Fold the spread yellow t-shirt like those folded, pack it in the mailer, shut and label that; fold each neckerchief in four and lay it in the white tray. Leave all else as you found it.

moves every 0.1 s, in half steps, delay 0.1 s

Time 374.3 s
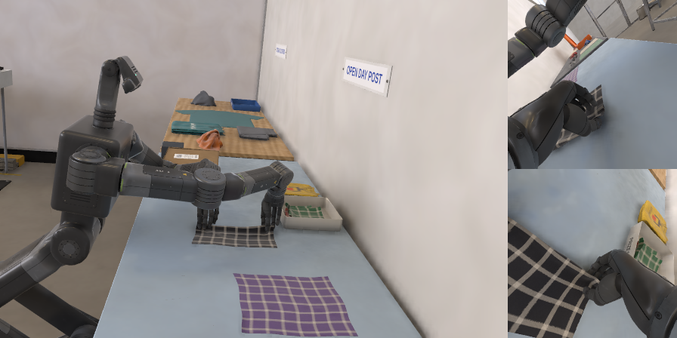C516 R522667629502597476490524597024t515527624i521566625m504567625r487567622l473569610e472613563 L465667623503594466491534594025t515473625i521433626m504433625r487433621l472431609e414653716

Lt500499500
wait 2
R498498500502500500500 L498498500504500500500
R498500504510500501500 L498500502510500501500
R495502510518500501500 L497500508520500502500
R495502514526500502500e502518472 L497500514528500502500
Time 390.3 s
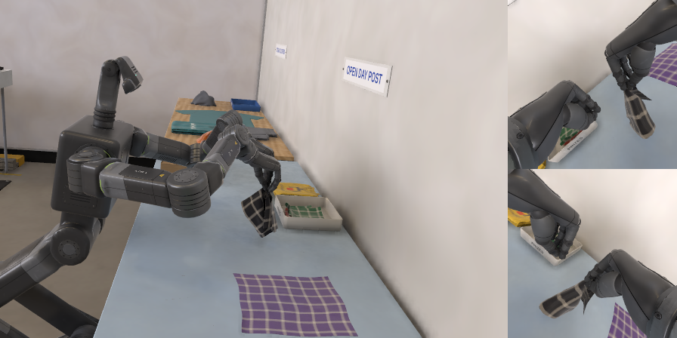C516 R518620603515596522591477536000t514541624i522550625m504551626r487547622l473549609e465598510 L515620627519596482404523518000t512456622i523449626m503448626r487449622l472447609e452627694

hold
Lm501502499
Li499501500
hold
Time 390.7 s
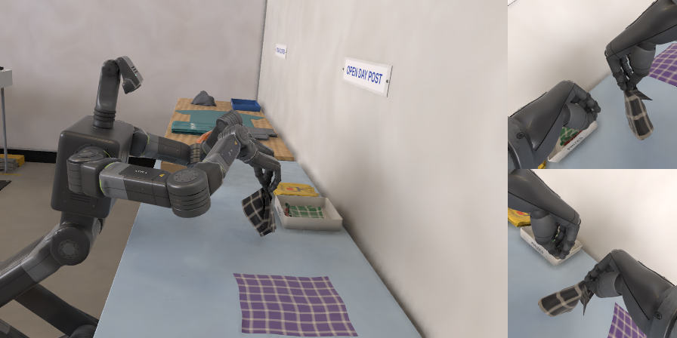C516 R518620603515596522591477536000t514541624i522550625m504551626r487547622l473549609e465598510 L515620627519596482404523518000t512456622i524450625m503448626r487449622l472447609e452627694

hold
Li499502499
hold
hold
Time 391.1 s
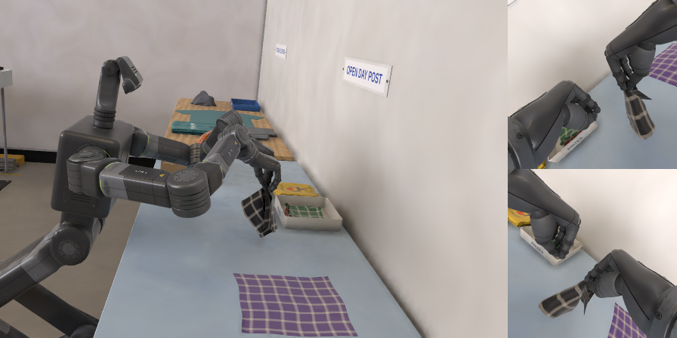C516 R518620603515596522591477536000t514541624i522550625m504551626r487547622l473549609e465598510 L515620627519596482404523518000t512456622i523450625m504448626r487449622l472447609e452627695

hold
hold
hold
hold
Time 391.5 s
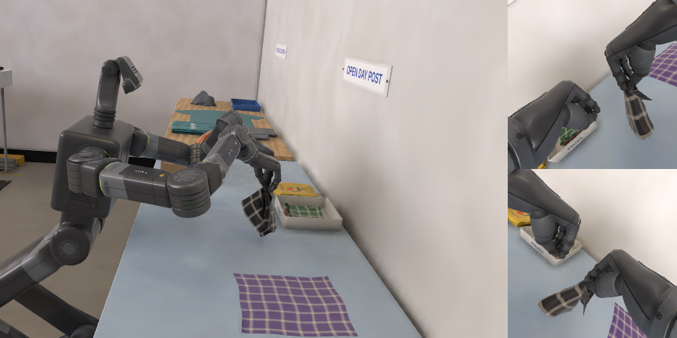C516 R518620603515596522591477536000t514541624i522550625m504551626r487547622l473549609e465598510 L515620627519596482404523518000t512456622i522450625m504448626r487449622l472447609e452627694

hold
hold
hold
hold
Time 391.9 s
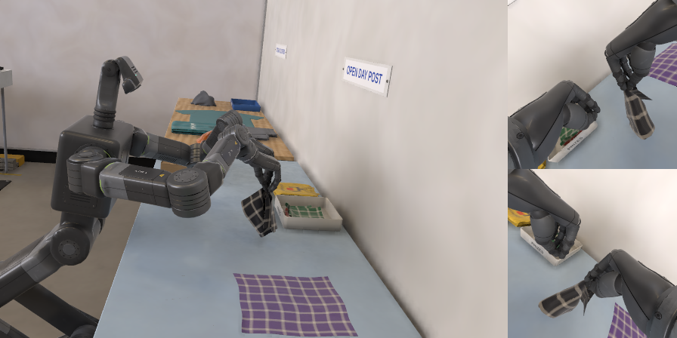C516 R518620603515596522591477536000t514541624i522550625m504551626r487547622l473549609e465598510 L515620627519596482404523518000t512456622i522450625m504448626r487449622l472447609e452627694

hold
hold
hold
hold
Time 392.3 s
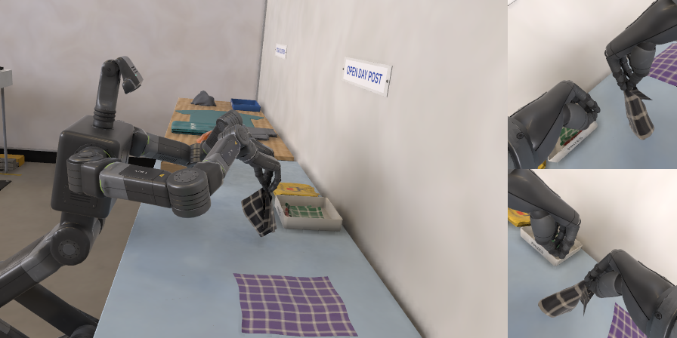C516 R518620603515596522591477536000t514541624i522550625m503551626r487547622l473549609e465598510 L515620627519596482404523518000t512456622i522450625m504448626r487449622l472447609e452627694

hold
hold
hold
hold
Lm500501500
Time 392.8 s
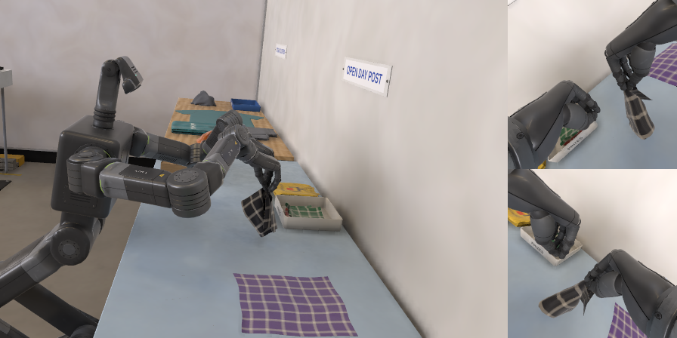C516 R518620603515596522591477536000t514541624i522550625m504551626r487547622l473549609e465598510 L515620627519596482404523518000t512456622i522450625m504448626r487449622l472447609e452627694

hold
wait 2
Lm500502499
Li499502500
hold
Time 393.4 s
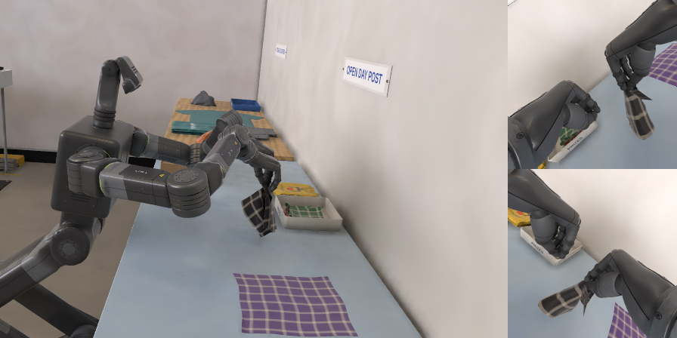C516 R518620603515596522591477536000t514541624i522550625m504551626r487547622l473549609e465598510 L515620627519596482404523518000t512456622i522450625m504448626r487449622l472447609e452627694

R498498500500502500500 L498498500498500500500t500501500i500502499m500500499r500499500l500499500
R500498496500506500500 L498498504494498502500t499511502i501492502m500490501r500490501l498491502
R501498490500510500500 L498500506490498503500t499526502i502478502m500474503r499476501l498481502
R503496484500514500500 L499502510483496507500t500531501i500471500m500475500r500473500l501473500
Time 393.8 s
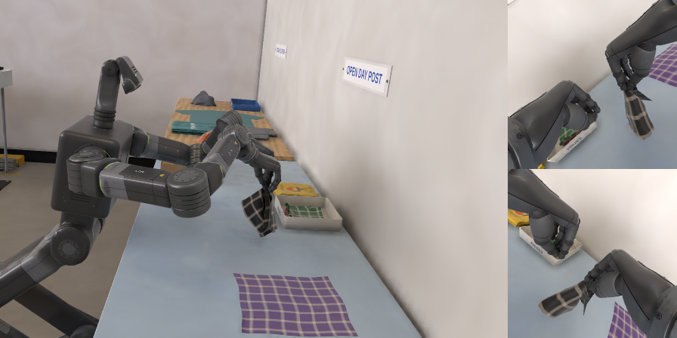C516 R518620603516596521591478534000t514541624i522550625m504551626r487547622l473549609e465598510 L515620627519596480404523517000t512459623i523449626m503446626r487446622l471444610e452628695

R503498482500518500500 L499502510479496508500t501522500i499480499m501485498r501483499
R505498482500520498500e500490502 L499504510477496508500t502511499i498487498m501491497r501490499l502488498
R503498484500520498500 L499504508477496508500e487518511
R503498484500520500500 L500506506475496508500
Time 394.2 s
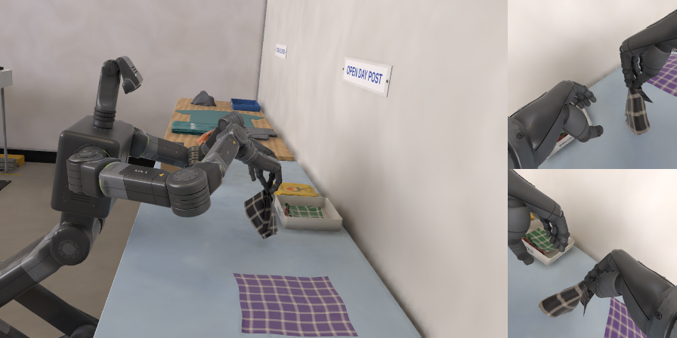C516 R519620599518596520594477524000t514541624i522550626m504551626r487547622l473549609e465597509 L515621628515594469403520512053t512488624i522421626m504421626r487420622l472417610e450631696

R503500486500520500500 L502504504477496508500t501500500
R505500488500520500500 L502506504477496508500
R505498490500520500500 L502504504477494508500t501499501
R504500494498522500500 L498506502481494507500t501499501
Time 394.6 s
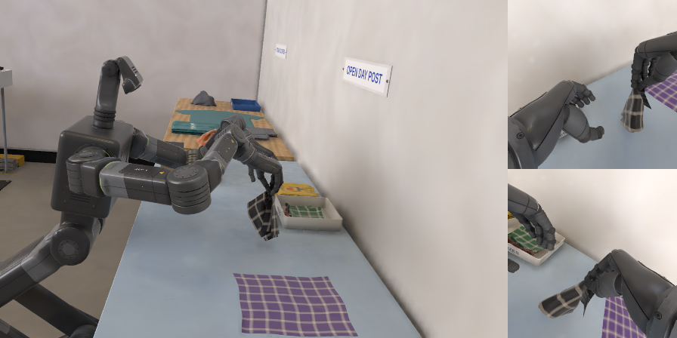C516 R520620596521596517597477510000t514541624i522550626m504551626r487547622l473549609e465596510 L516622629511588454401516506057t514489624i522418625m504417625r487417622l472415609e447635698

R502500496498524500500 L498506500486494503500
R500502496500524500500 L498506498486494501500
R502500494500526500500i496481491 L500506498486494501500
R502502494500526500500 L500506494486494503500
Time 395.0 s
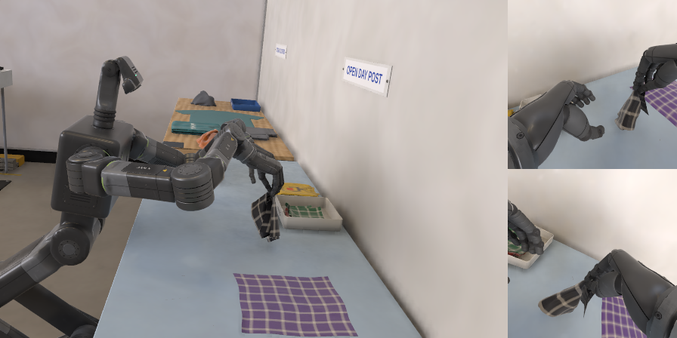C516 R521620595523596513597477495000t514542624i522550626m504550626r487547622l473549609e467595514 L516623629511582444401513500056t514489625i522418625m504417625r487417622l472415609e445640698

R504500496500524500500 L501506492488494503500
R502502496500524500500e508490525 L501508490486494503500
R502502496500524500500 L501506490486496501500
R502502498500526500500 L501508488486496503500
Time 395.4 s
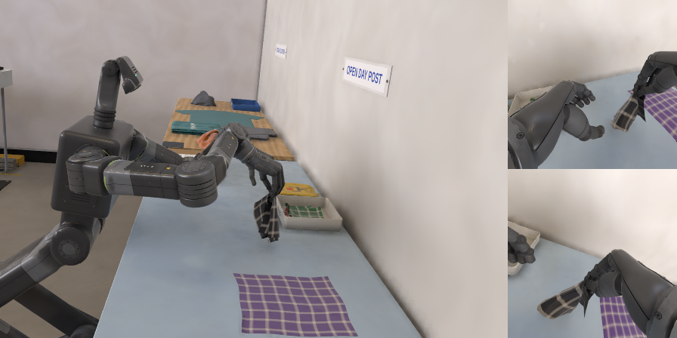C516 R523621594525596509595478479000t514542624i523549625m504550626r487547622l473549609e469594519 L516625627512577437401511495056t514488625i522418625m504417625r487417622l472415609e443643697

R502502498500524500500 L501506488488494503500
R500502500498518500500 L501506490490494501500
R500500498498512500500 L499502492494496500500
hold
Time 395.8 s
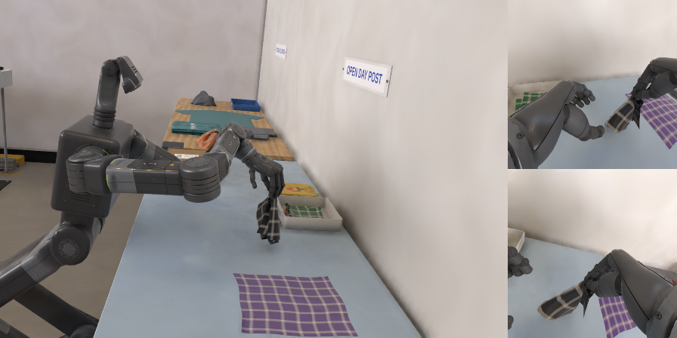C516 R523622594526596505590478464000t514542624i523549625m504550626r487547622l473549609e470594524 L517626625513571431401509491056t514488625i522418625m504417625r487417622l472415609e442647695

hold
R498498500
hold
hold
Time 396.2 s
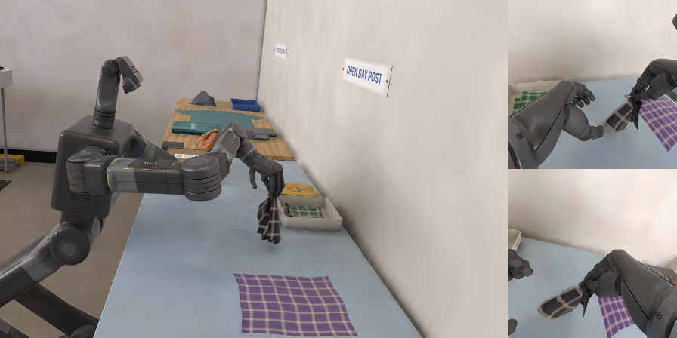C516 R523622594526596504590477462000t514542624i523549625m504550626r487547622l473549609e471593525 L517627624514571430401509490056t514488625i522418625m504417625r487417622l472415609e441648695

hold
L498498500
hold
hold
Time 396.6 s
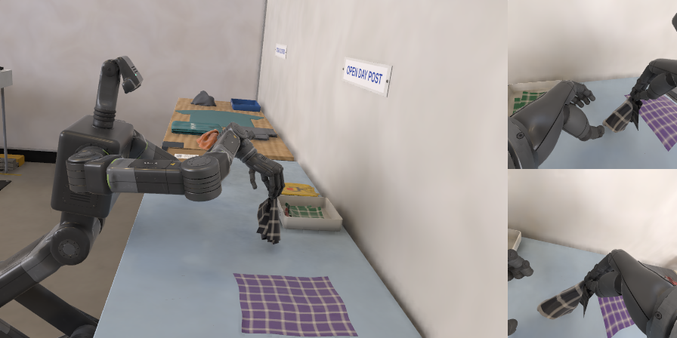C516 R523622594526596504590477462000t514542624i523549625m504550626r487547622l473549609e471593525 L517627624514571431401509490056t514488625i522418625m504417625r487417622l472415609e441648695

L497504490502496500500
L494508477504490500500
L491516463508484501500
L493520457510480499500
